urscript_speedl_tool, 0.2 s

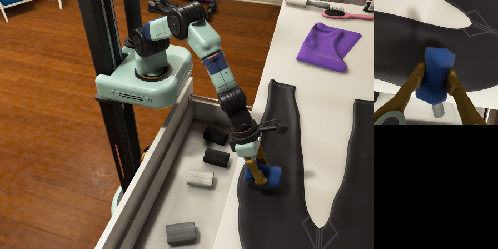R 182 666 504, 39 90 -21, -31 -9 -95, 35. Camera 932, -1 70 71, 100 1 0

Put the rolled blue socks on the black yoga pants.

speedl(in_tool([0.033, 0.000, 0.019, -0.03, -0.01, 0.02]), a=5)
rq_move(171)
